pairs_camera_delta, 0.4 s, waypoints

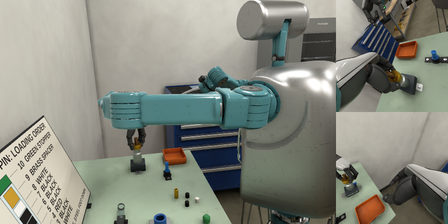R 61 5 1094, -39 92 -10, -63 -18 76, 20, tips 15 22 124, 15 71 125, 6 43 74. L -129 134 995, 3 97 25, -54 23 -81, 30, tips 14 -24 124, 22 -70 125, 4 -69 124. Base. Camera 493, -4 -96 -27

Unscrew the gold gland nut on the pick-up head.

R: position x=+0 y=+0 z=+0 grip=+1 thumb thumb_x=+0 thumb_y=+0 thumb_z=+0 index index_x=+0 index_y=+0 index_z=+0 middle middle_x=+0 middle_y=+0 middle_z=-1 | L: position x=+1 y=+0 z=+1 rotation rx=-1.1 ry=-36.1 rz=-10.3 grip=-15 thumb thumb_x=+4 thumb_y=-18 thumb_z=-5 index index_x=-1 index_y=+10 index_z=-2 middle middle_x=+0 middle_y=+3 middle_z=-1 | base forward=+0 left=+0 turn_left=+0.0
